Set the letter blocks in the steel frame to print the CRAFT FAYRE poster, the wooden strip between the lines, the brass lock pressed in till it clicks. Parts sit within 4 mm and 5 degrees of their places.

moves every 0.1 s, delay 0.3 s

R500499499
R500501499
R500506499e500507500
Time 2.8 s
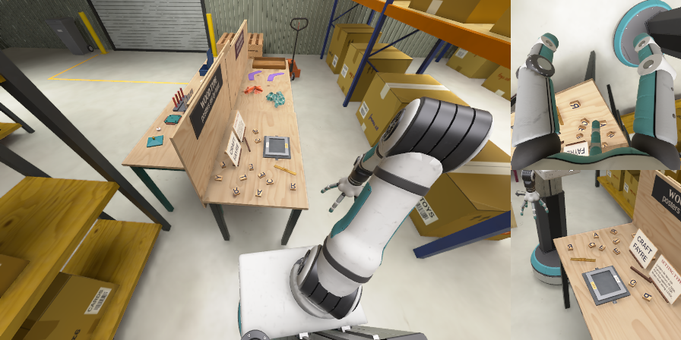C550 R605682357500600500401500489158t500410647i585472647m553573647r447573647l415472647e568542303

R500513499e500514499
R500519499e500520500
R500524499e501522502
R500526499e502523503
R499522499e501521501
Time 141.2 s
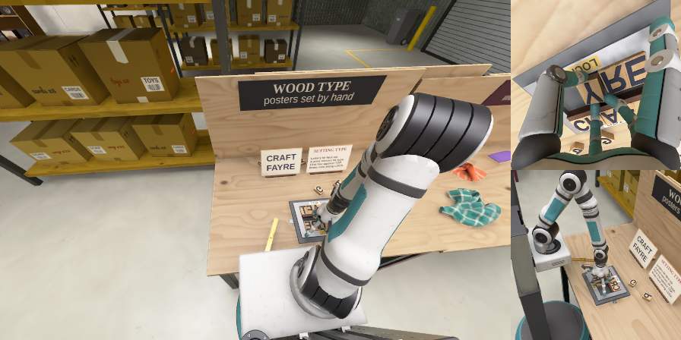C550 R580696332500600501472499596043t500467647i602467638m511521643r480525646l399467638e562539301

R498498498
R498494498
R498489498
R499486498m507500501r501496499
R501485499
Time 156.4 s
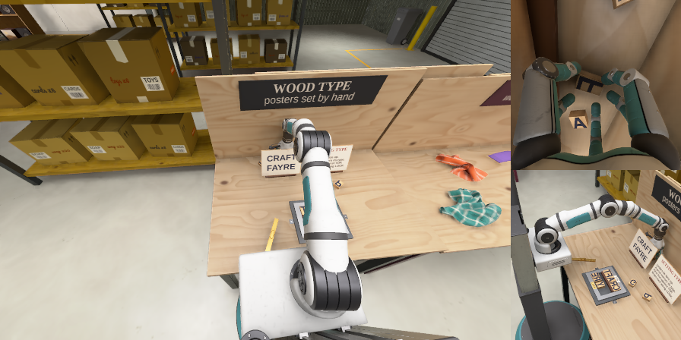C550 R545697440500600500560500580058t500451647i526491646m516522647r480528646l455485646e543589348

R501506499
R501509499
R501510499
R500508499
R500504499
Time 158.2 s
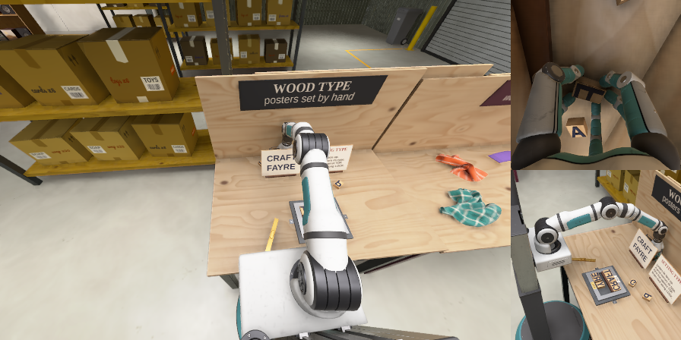C550 R545702440500600500560500580047t500458649i521493646m513518647r482525647l457486648e543592349

Rt500507499r502498500l503501501
Rt500507499r501498500l503501500
Rt500506499r501497500l503500500
Rt500506499l504500500
Rt500507499r500497500l504499500
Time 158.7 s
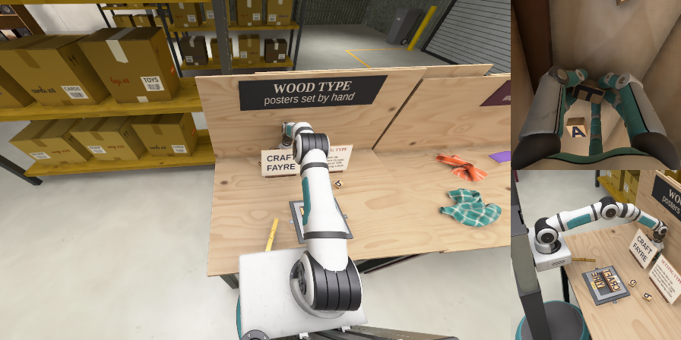C550 R545702440500600500560500580039t500466649i519494646m512516647r484523647l460487650e543592349

Rm500499499
Rt500508498r501497500
R501500499t500510497
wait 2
R501498500
R501495500
R500491500
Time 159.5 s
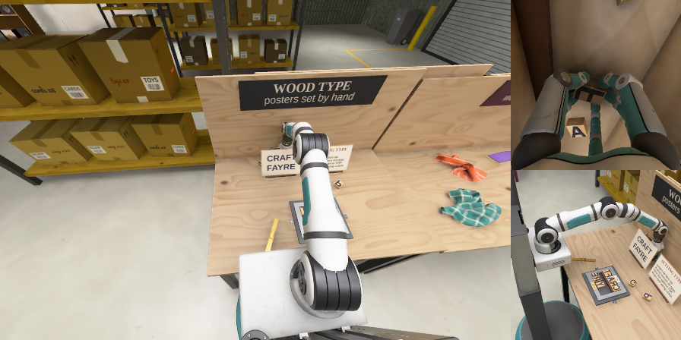C550 R545702440500600500560500580037t500471649i519494646m512518647r483522649l461490650e543592349

R499487501
R497486501
R493486501
R483490499
R473495497
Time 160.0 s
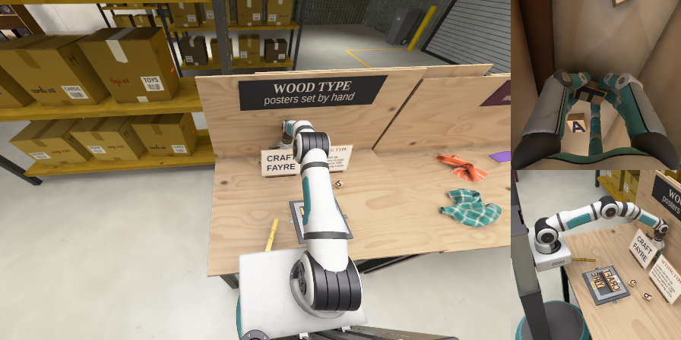C550 R545698441500600500560500580037t500471649i519494646m512518647r483523649l461490650e543591349

R463498495
R455498495
R451499494
R450499494
R450499494
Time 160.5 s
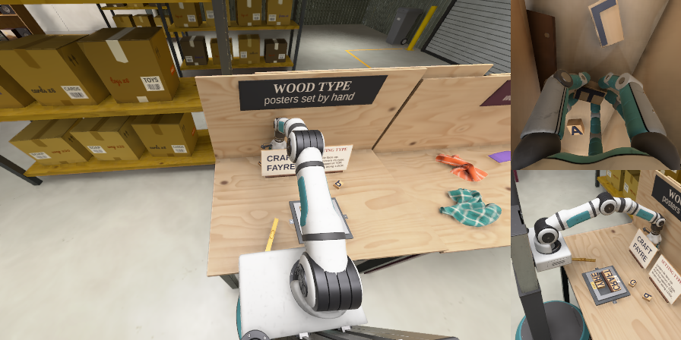C550 R531695440500600500560500580037t500471649i519494646m512518647r483523649l461490650e538588348

R450499495
R450499495
R451498494500499501500
R456497490500496501500
R464496485500492501500
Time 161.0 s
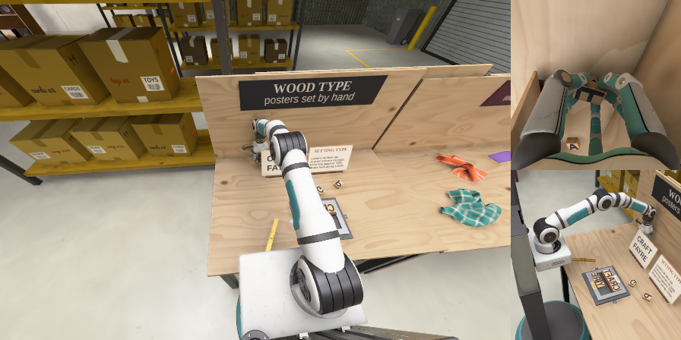C550 R503695438501600500560500580037t500471649i519494646m512518647r483523649l461490650e525590347

R477494476501483500500
R489493466500474500500
R501493458500465501500
R511494455500459501500
R519494457500457500500
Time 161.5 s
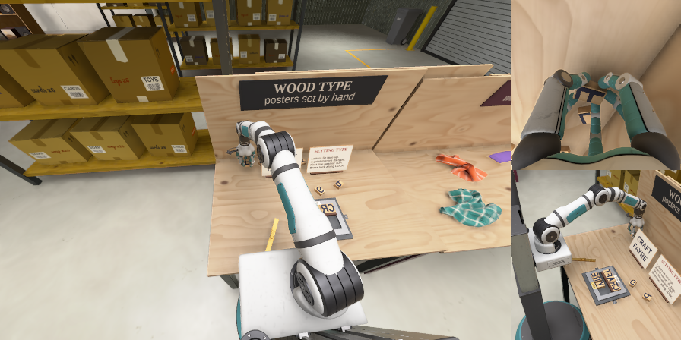C550 R484694429501600500543500590037t500471649i519494646m512518647r483523649l461490650e515587343

R526495462499456500500
R532495466499456500500
R536495469499456500500
R537495471500456499500
R537495471500456499500
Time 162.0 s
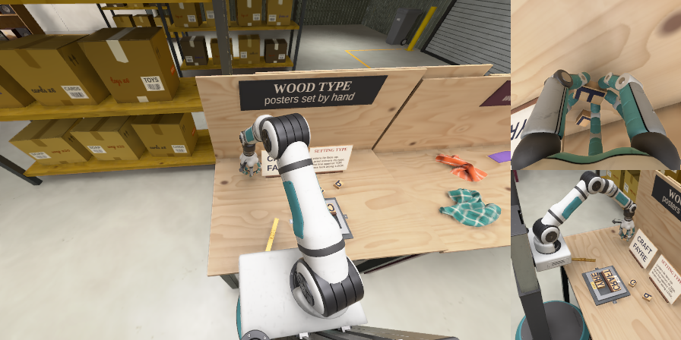C550 R493691408500600500468500595037t500471649i519494646m512518647r483523649l461490650e518566333

R536495471499456500500
R537495471499456500500
R537495472500456500500
R536496472500456500500
R532498474500460499500
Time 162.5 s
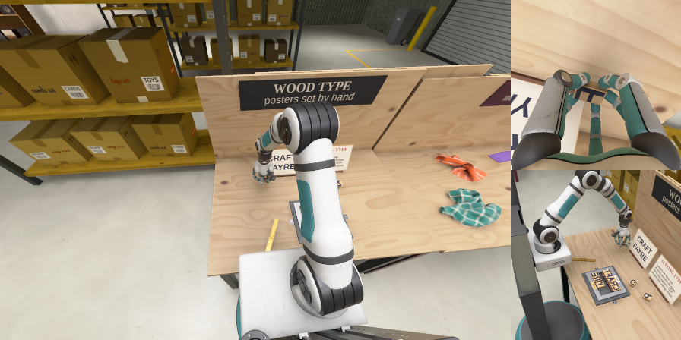C550 R512689392499600500409500541037t500471649i519494646m512518647r483523649l461490650e527553324

R528502478500466499500
R520509484500476500500
R512515491500486500500
R506519496500493499500
R502520498
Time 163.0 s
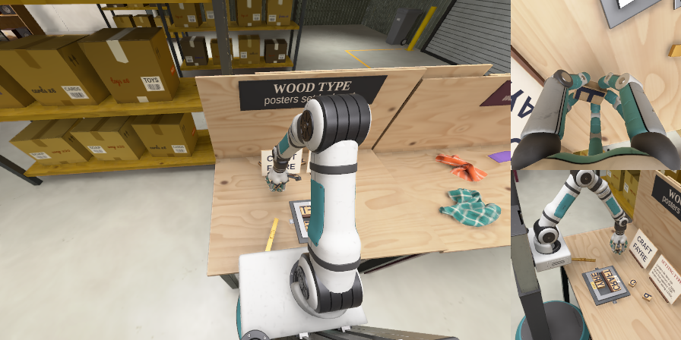C550 R528689379500600500404500471037t500471649i519494646m512518647r483523649l461490650e535546317

R501518499
R501515499
R501511499
R500507499
hold
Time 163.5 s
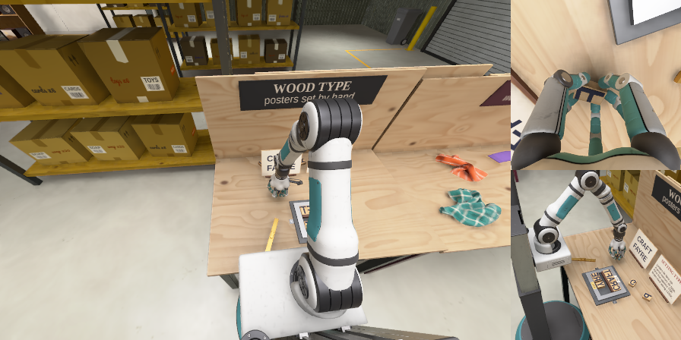C550 R531699377500600500408500462037t500471649i519494646m512518647r483523649l461490650e536550322

R501500499
hold
hold
Rt500497499i503499500m502502500r498502500l496499500
hold
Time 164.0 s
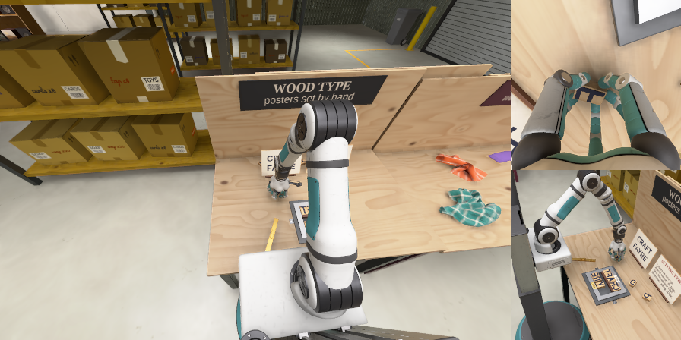C550 R530702377500600500407500462037t500472649i519494646m513518647r483523649l461490650e536552325

Rt500497499l496498500
Rt500497499i503499500m501502500r499503500l496498500
Rt500495500i503499500m501502500r498503500l496497500
Rt500493501i503499500m502503500r498503500
Rl500499500
Rl502501500
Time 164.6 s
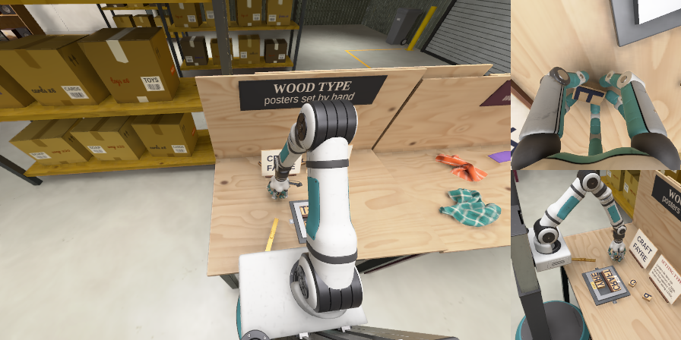C550 R530702377500600500407500462043t500468648i522493646m514520647r481525649l457489650e536552325

hold
hold
R501496499l501501500
R501491499
R501482500t500502499r500501499l500499499
R502476502t500503498r499502498l498498498
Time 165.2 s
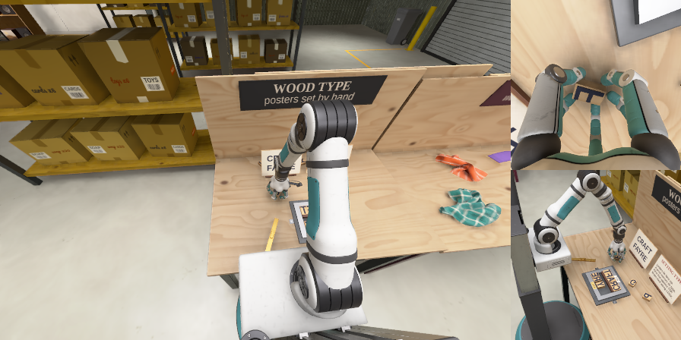C550 R530702377500600500407500462052t500461649i525492646m516523647r479528649l456488650e536552325

R503476504t500503498l497497498
R504479506l498498498
R503486505t500501499r500501499l500499498
R502494502
R501498500
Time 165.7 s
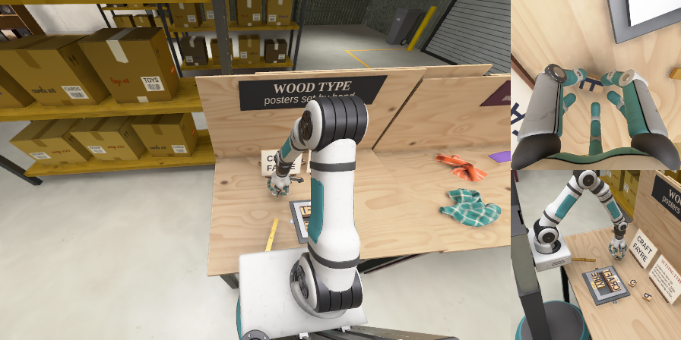C550 R531693378500600500407500462051t500464647i525492646m516523647r479529648l456487649e536547319

hold
hold
R501499499
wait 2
R499497500500502500500t500498500i510497500m505507500l510503500
R496496500500505500500
R488495502500513501500l508502500
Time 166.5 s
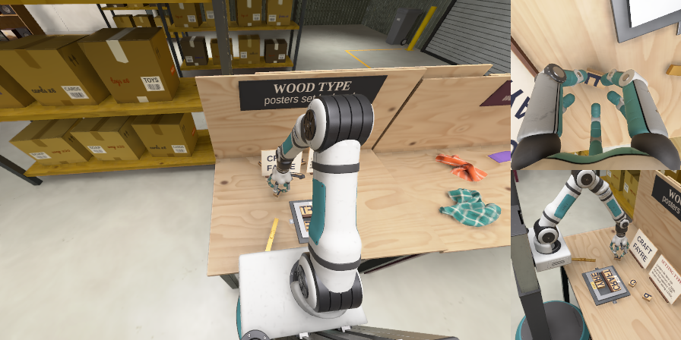C550 R532689380500600500407500462050t500465646i525492646m516523647r479529647l456486647e537546318

R480495505500521501500
R471497508500530500500
R464500509500538500500
R460502510500542500500
R459503510500543500500
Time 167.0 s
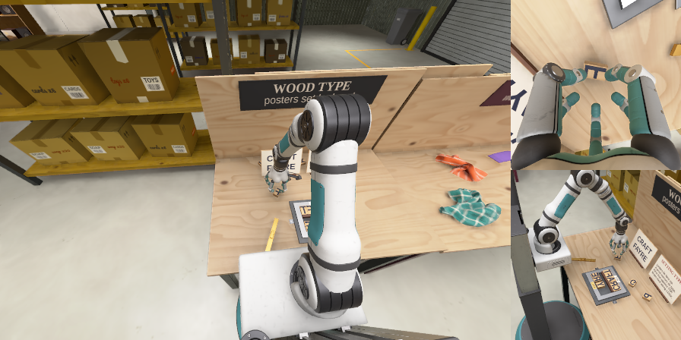C550 R526688381500600500402500480057t500463646i534489646m521530647r479529647l465489647e535546317

R459502510500544500500
R460502511500544501500
R462502513501544501500
R466502516501544501500
R473502523500544501500
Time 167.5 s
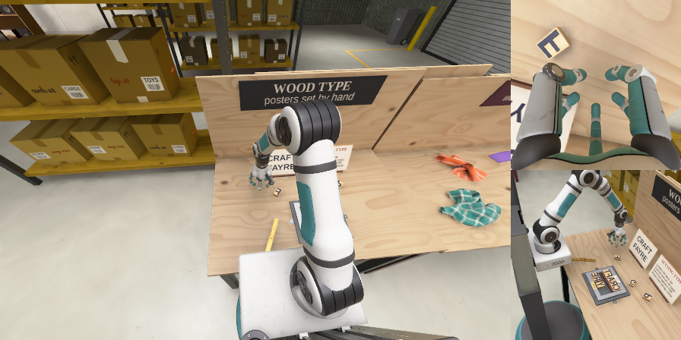C550 R505689387501600500416501554057t500463646i535489646m521530647r479529647l465488647e525551321

R481503530500544501500
R488503536500544500500
R493502540500543500500
R495502542501543500500
R496502542501544500500
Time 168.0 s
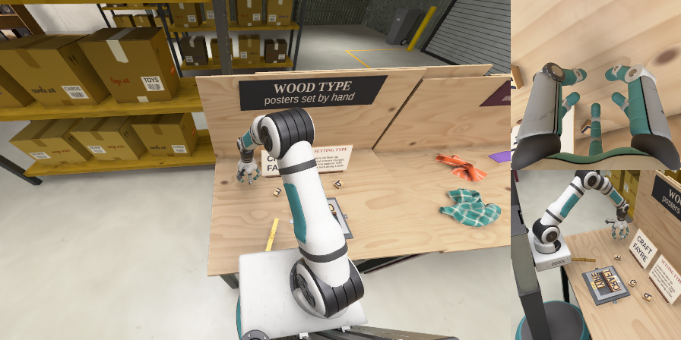C550 R488691399500600500482500598057t500463646i535489646m521530647r479529647l465488647e517560328

R496502542501544500500
R497502541501542500500
R502502537501538501500
R509502532501532501500
R522501523501522500500
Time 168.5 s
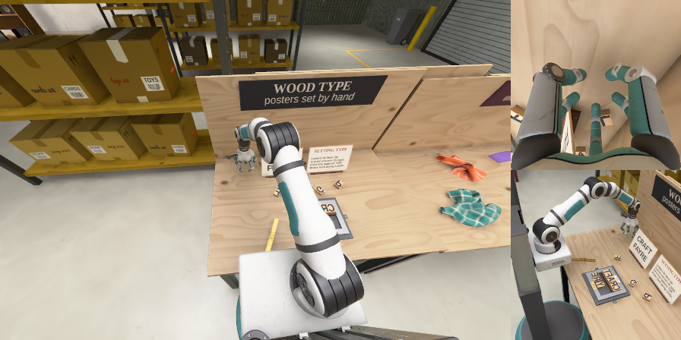C550 R484693421501600499560500580057t500463646i535489646m521530647r479529647l465488647e515578339

R534501515501513500500
R544500509501506500500
R549500505
R551499504
R551499504500500500500
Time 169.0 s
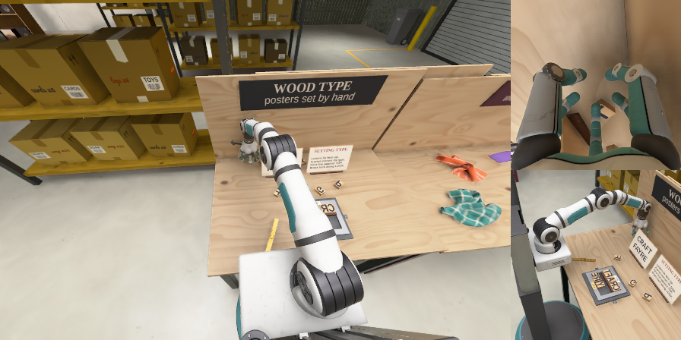C550 R493694437500600500591500541057t500463646i535489646m521530647r479529647l465488647e519592346

R551499504
R552500503
R552500503
R552499504
R551499504
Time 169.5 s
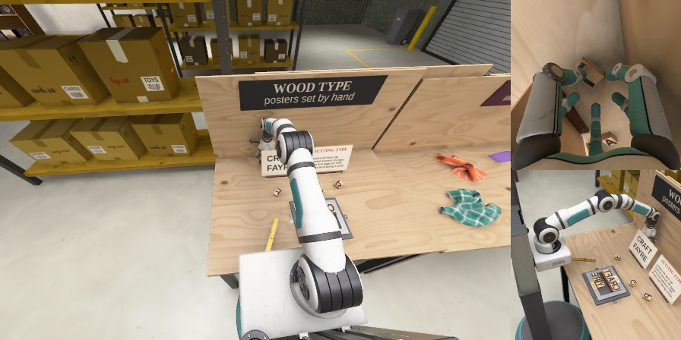C550 R519695440500600500592500539057t500463646i535489646m521530647r479529647l465488647e531589348

R551500503
R551500503
R550499503
R546499502
R540500502
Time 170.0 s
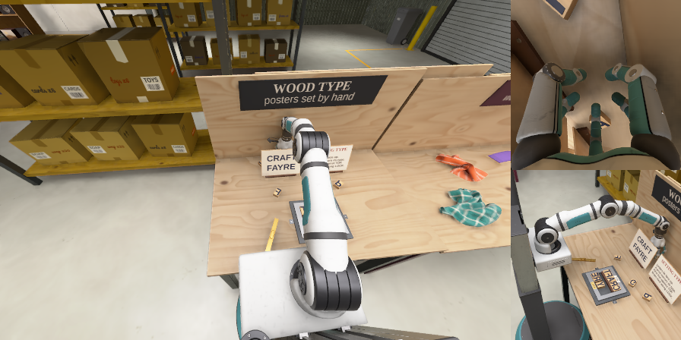C550 R547695442500600500592500539057t500463646i535489646m521530647r479529647l465488647e544590349

R529499501
R518499499
R508499498
R504499499
R501499499
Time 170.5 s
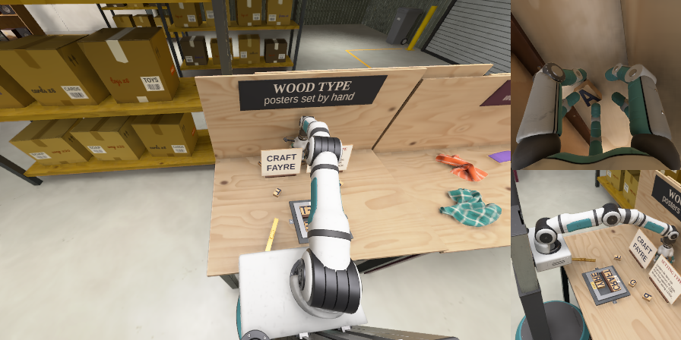C550 R569695443500600500592500539057t500463646i535489646m521530647r479529647l465488647e555596349

hold
hold
hold
hold
hold
hold
